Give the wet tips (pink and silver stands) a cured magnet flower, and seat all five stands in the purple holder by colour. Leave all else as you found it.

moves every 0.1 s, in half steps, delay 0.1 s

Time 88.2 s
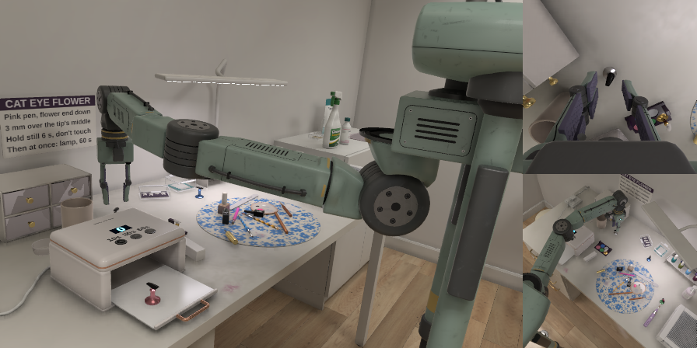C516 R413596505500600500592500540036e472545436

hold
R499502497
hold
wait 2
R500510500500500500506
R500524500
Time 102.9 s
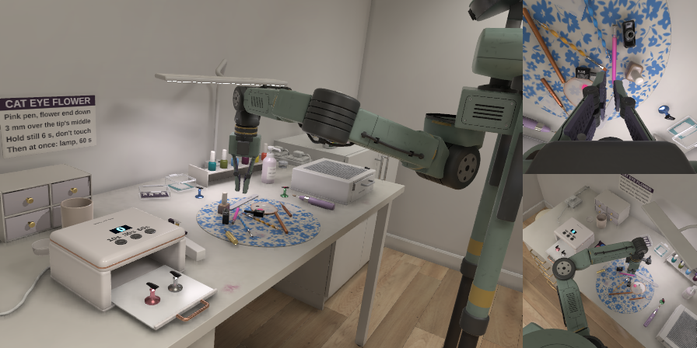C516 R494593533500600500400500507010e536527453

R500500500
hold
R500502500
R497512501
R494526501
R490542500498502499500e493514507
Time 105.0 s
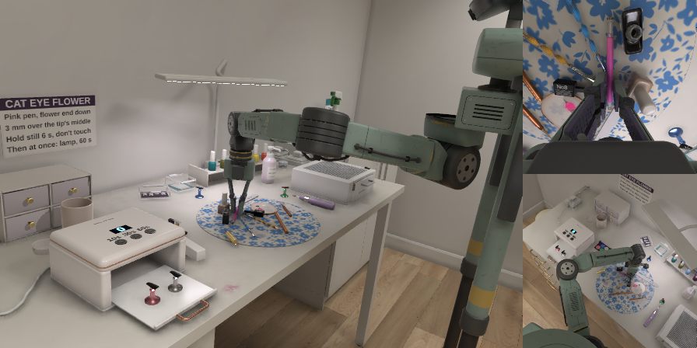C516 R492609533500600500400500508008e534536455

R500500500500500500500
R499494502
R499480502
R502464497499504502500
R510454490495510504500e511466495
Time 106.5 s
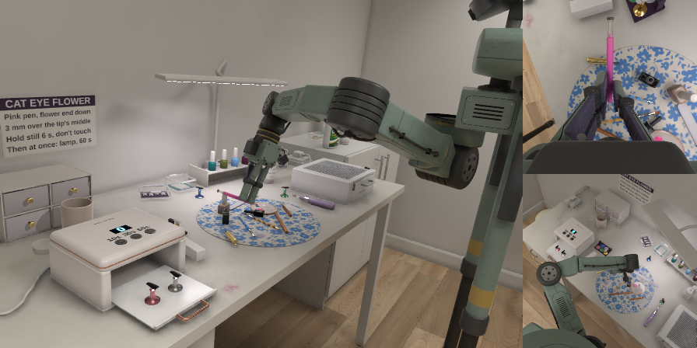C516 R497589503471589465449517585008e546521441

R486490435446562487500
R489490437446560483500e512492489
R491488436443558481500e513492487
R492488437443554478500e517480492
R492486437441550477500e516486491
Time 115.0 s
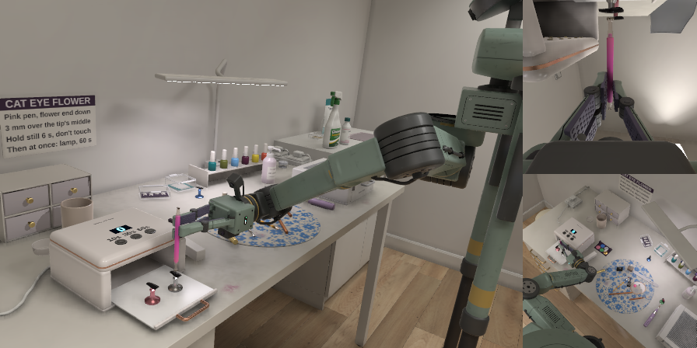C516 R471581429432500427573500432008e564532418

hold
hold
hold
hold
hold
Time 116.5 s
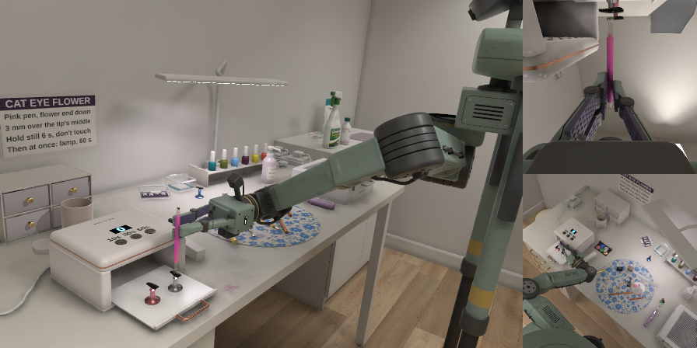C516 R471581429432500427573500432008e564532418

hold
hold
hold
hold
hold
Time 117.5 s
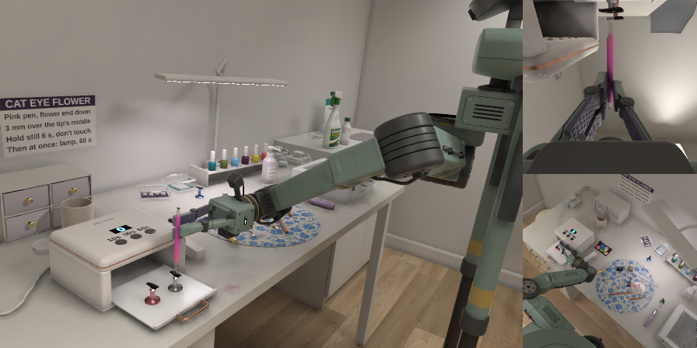C516 R471581429432500427573500432008e564532418

hold
hold
hold
hold
hold
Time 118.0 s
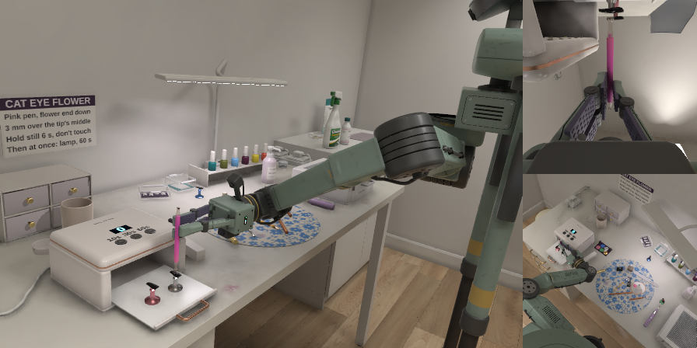C516 R471581429432500427573500432008e564532418

hold
hold
hold
hold
hold
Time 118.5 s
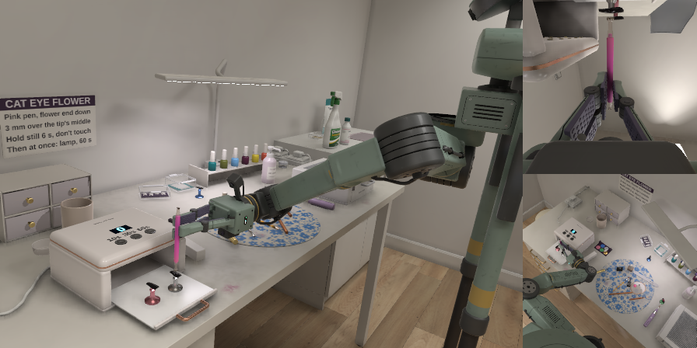C516 R471581429432500427573500432008e564532418

hold
hold
hold
hold
hold
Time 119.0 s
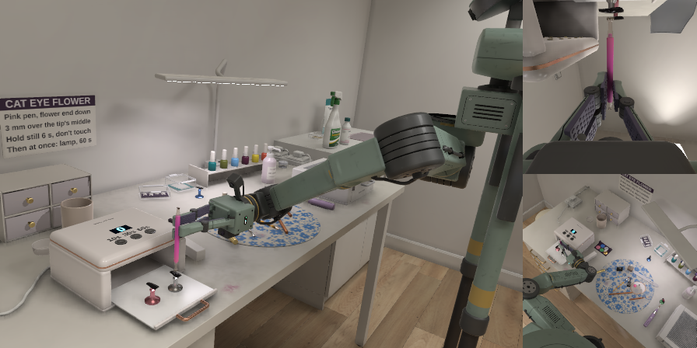C516 R471581429432500427573500432008e564532418

hold
hold
R500490500
R498480496
R488480482
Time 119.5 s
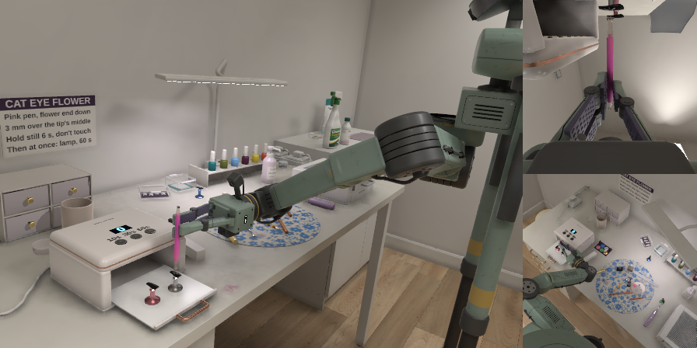C516 R471580429432500427573500432008e564532418

R476488467
R468496454
R468500451
R476508464
R486516481
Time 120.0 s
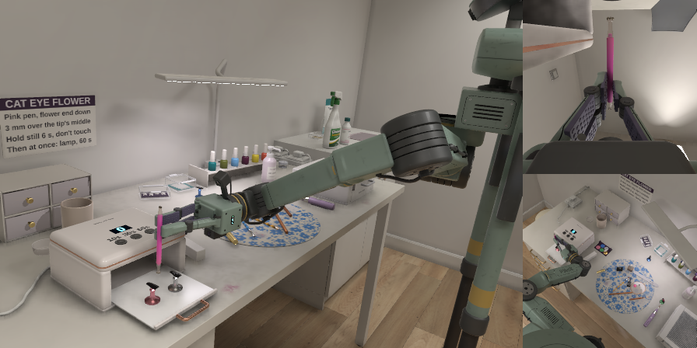C516 R464578419432500426574500432008e566531417

R495518494
R499514497
hold
hold
R500500500
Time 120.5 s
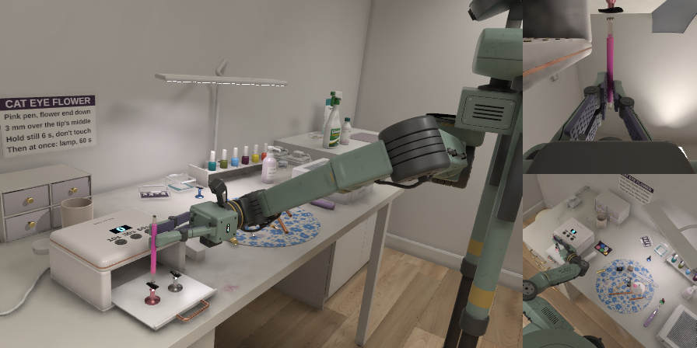C516 R463581418432500427573500432008e566533417

hold
hold
hold
hold
hold
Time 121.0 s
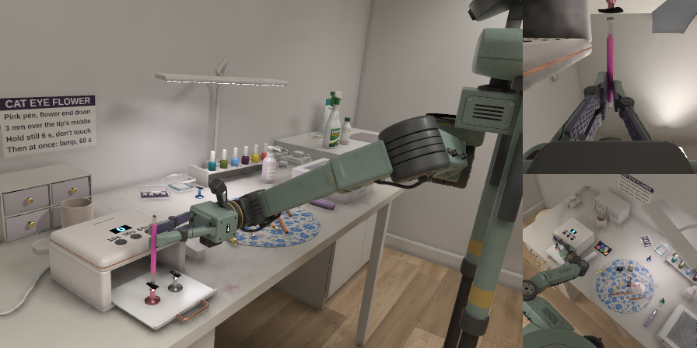C516 R463582418432500427573500432008e566533417

hold
hold
hold
hold
hold
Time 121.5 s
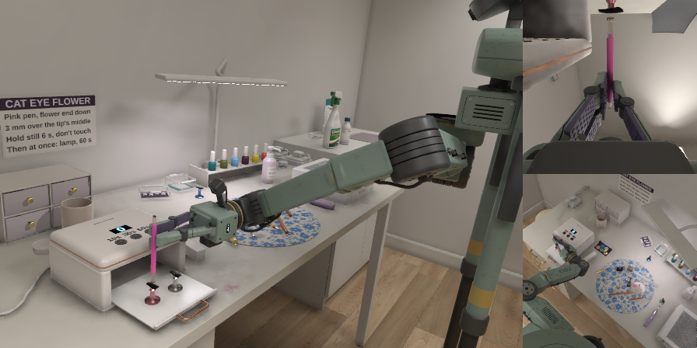C516 R463582418432500427573500432008e566533417

hold
hold
hold
hold
hold
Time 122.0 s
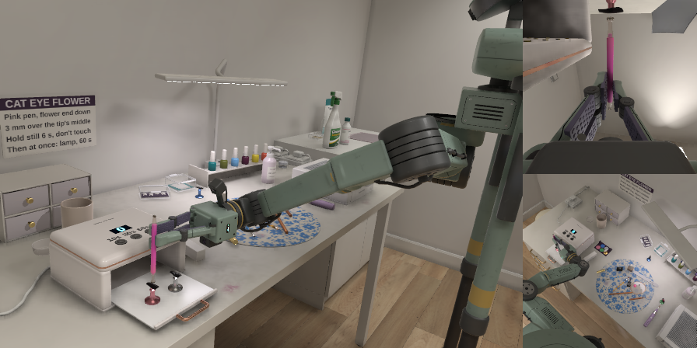C516 R463582418432500427573500432008e566533417

hold
hold
hold
hold
hold
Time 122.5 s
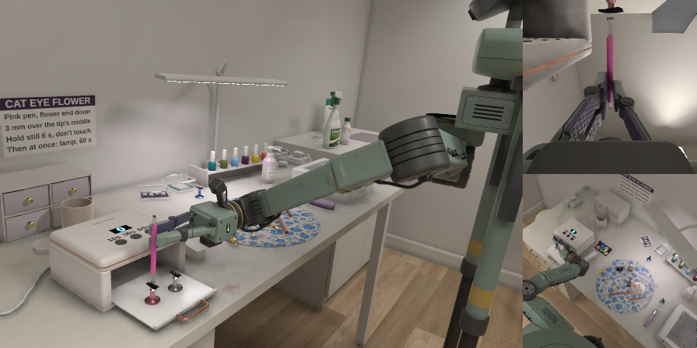C516 R463582418432500427573500432008e566533417

hold
hold
hold
hold
hold
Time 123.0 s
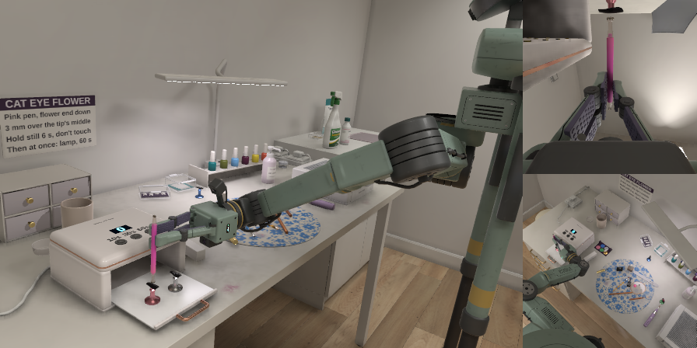C516 R463582418432500427573500432008e566533417

hold
hold
hold
hold
hold
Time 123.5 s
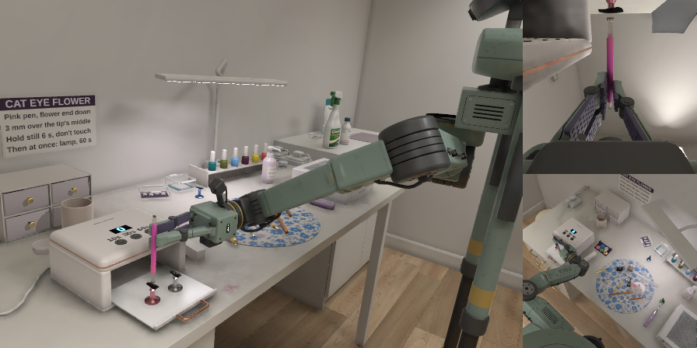C516 R463582418432500427573500432008e566533417

hold
hold
hold
hold
hold
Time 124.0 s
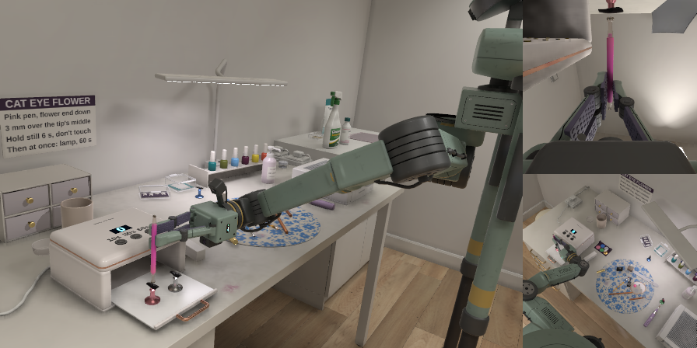C516 R463582418432500427573500432008e566533417

hold
hold
hold
hold
hold
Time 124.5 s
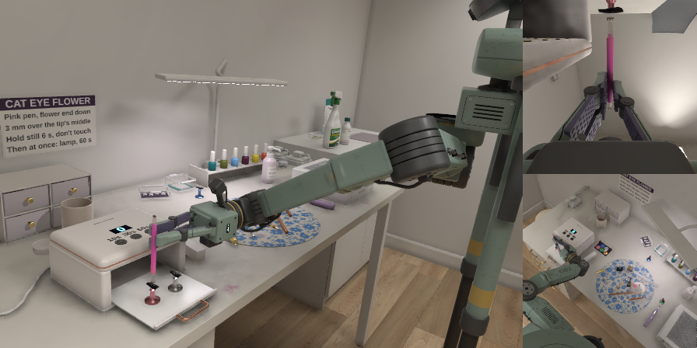C516 R463582418432500427573500432008e566533417

hold
hold
hold
hold
hold
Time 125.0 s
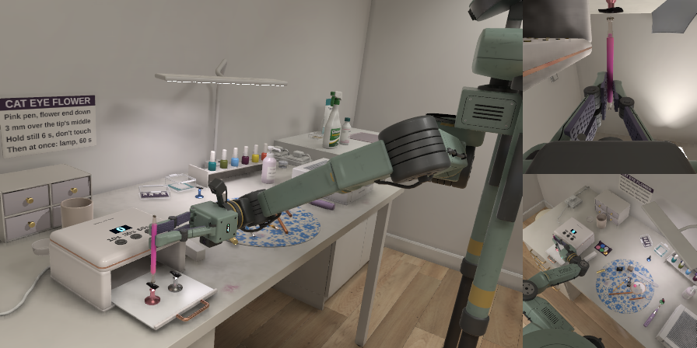C516 R463582418432500427573500432008e566533417

hold
hold
hold
hold
hold
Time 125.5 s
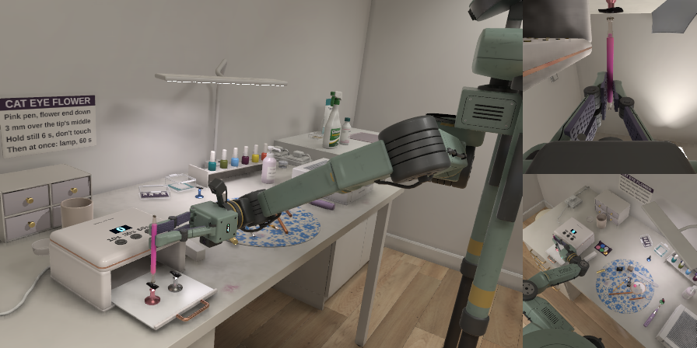C516 R463582418432500427573500432008e566533417

hold
hold
hold
hold
hold
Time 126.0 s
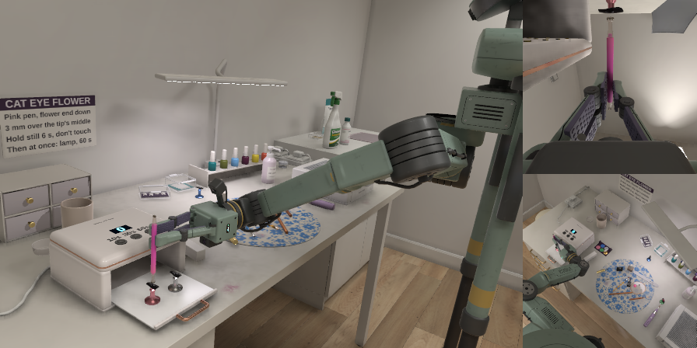C516 R463582418432500427573500432008e566533417

hold
hold
hold
hold
hold
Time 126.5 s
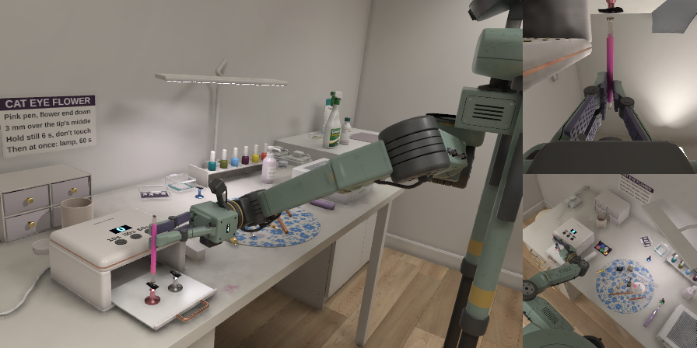C516 R463582418432500427573500432008e566533417

hold
hold
hold
hold
hold
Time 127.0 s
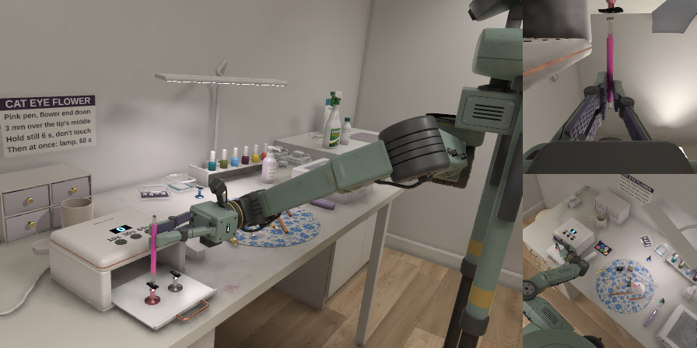C516 R463582418432500427573500432008e566533417

hold
hold
hold
hold
hold
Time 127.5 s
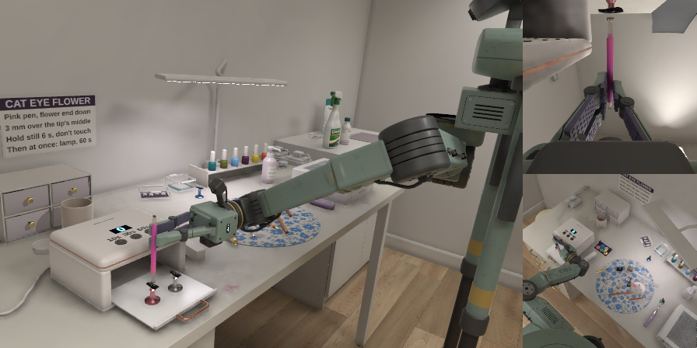C516 R463582418432500427573500432008e566533417

hold
hold
hold
hold
hold
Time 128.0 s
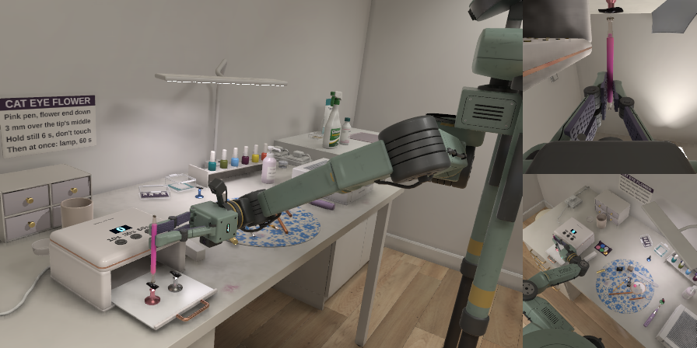C516 R463582418432500427573500432008e566533417

hold
hold
hold
hold
hold
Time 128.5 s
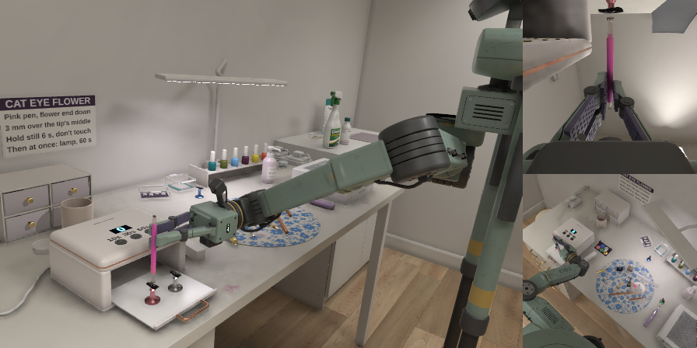C516 R463582418432500427573500432008e566533417

hold
hold
hold
hold
hold
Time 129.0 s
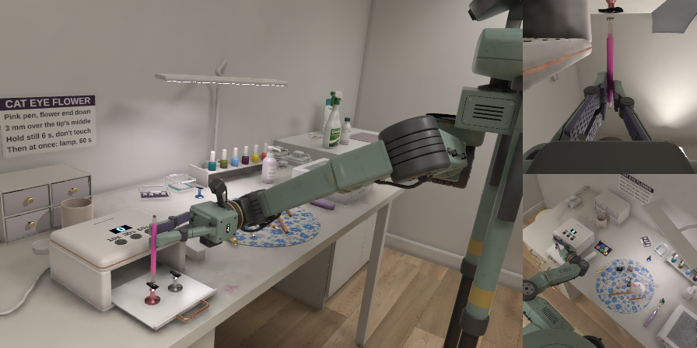C516 R463582418432500427573500432008e566533417

hold
hold
hold
hold
hold
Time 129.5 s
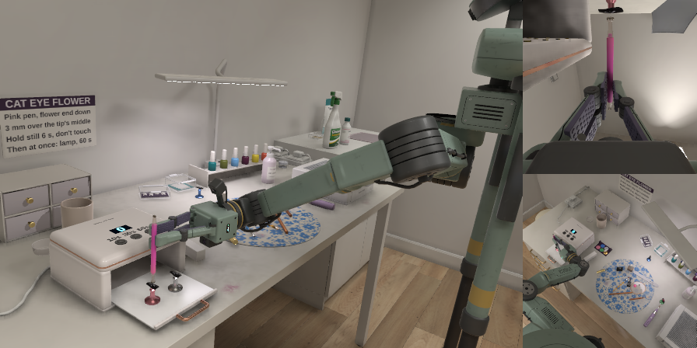C516 R463582418432500427573500432008e566533417

hold
hold
hold
hold
hold
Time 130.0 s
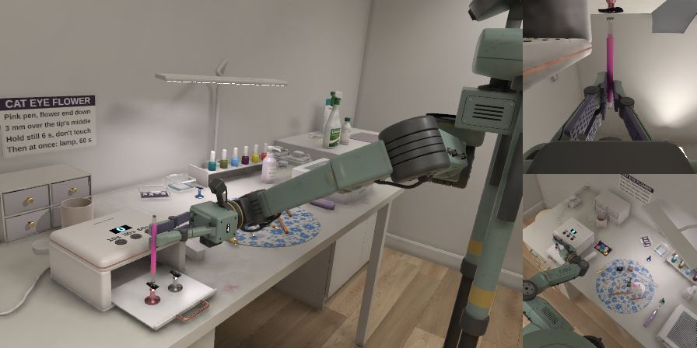C516 R463582418432500427573500432008e566533417

hold
hold
hold
hold
hold
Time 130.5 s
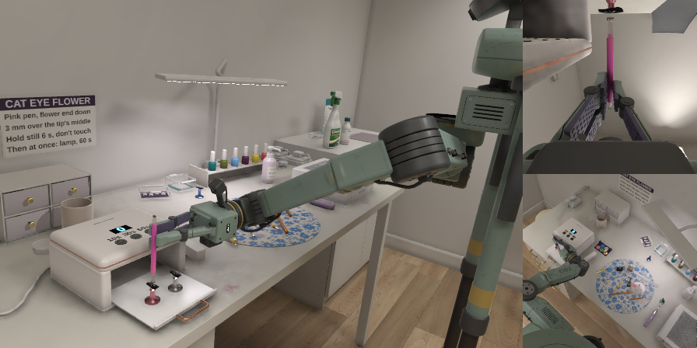C516 R463582418432500427573500432008e566533417

hold
R500486500
R500472500
R504460498502494494500
R509462494506486485500e510480500
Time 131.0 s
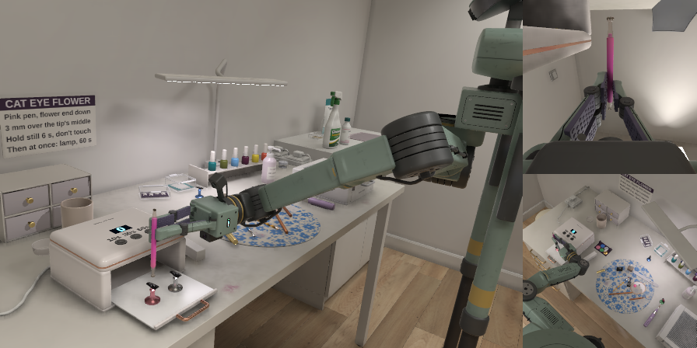C516 R463578418432500426574500432008e567531417

R519476486511474469500e506492499
R532502478519464455500
R537520477529462447500
R538528480537462443500
R538532480547466445500
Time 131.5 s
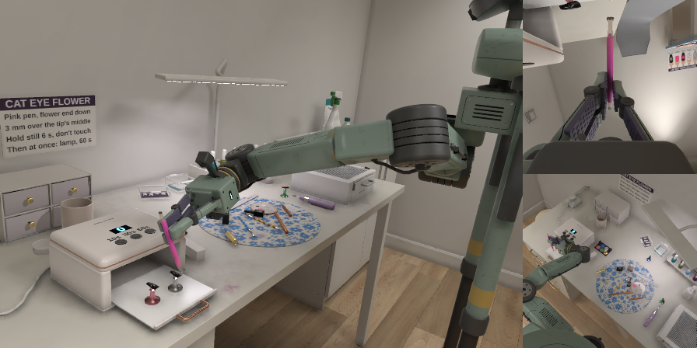C516 R470576413460533415586481452008e567528418

R538536480555472448500e492500504
R538536480562480455500e503506495
R537536481569486462500e512518486
R537542481574492473500
R537546481577496482500
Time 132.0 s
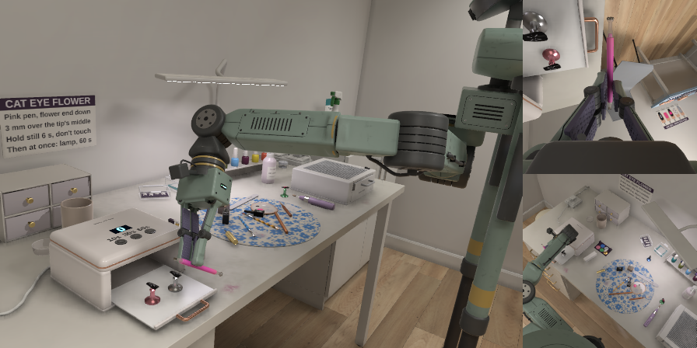C516 R480585408499582443583469454008e566530417

R537556481577500494500
R533566484568504503500
R523572487549504507500e539566471
R513572492530502506500e528548483
R504556498e512534489
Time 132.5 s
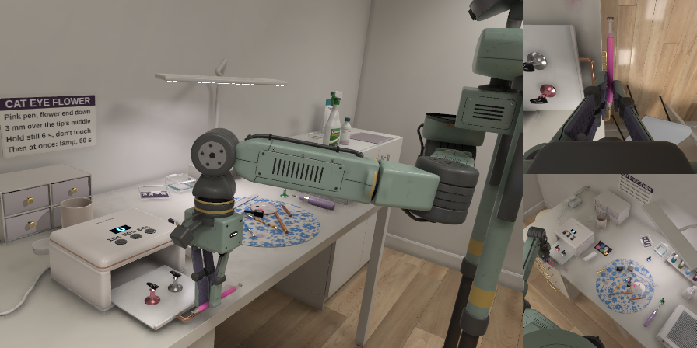C516 R487601404501600497581497442008e576546408

R502538501e507522497
R499520502500500500500
hold
hold
hold
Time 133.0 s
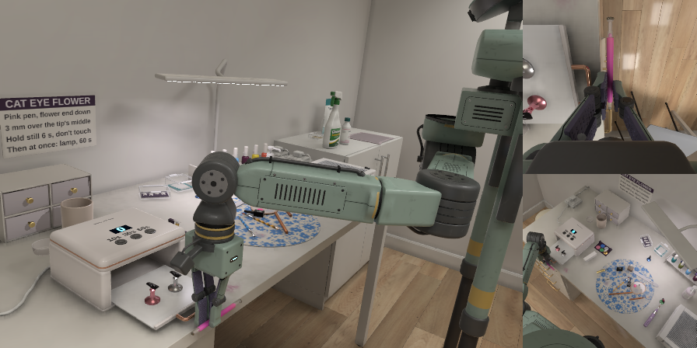C516 R488609404500600500581500442008e578552407

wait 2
R495500504
R489500509
R485500512
R481500514
R469500520
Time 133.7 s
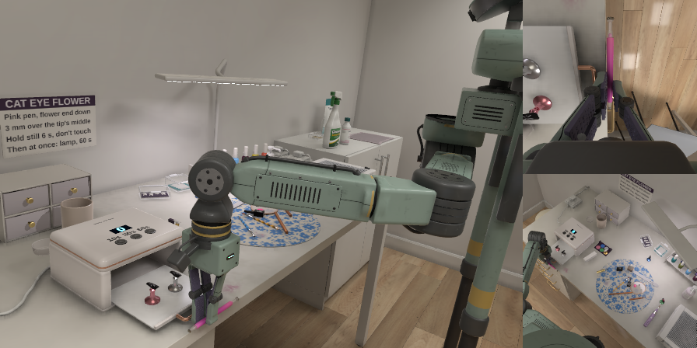C516 R486609405500600500581500442008e576552408

R453500533
R443500541
R440500542e441494537
R448500537e450492534
R458500530
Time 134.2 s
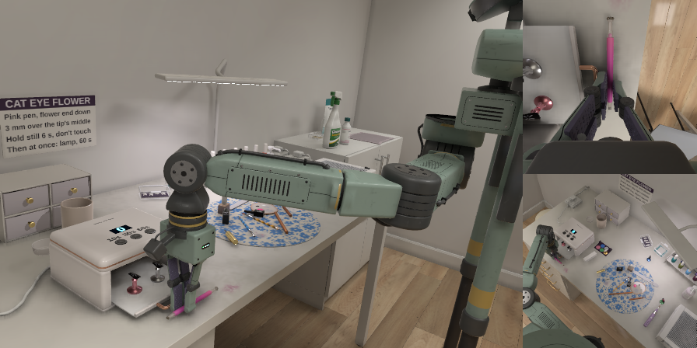C516 R474608413501600500581499442008e564552415

R471502521
R477500516
R486500510
R494500505
R495500504
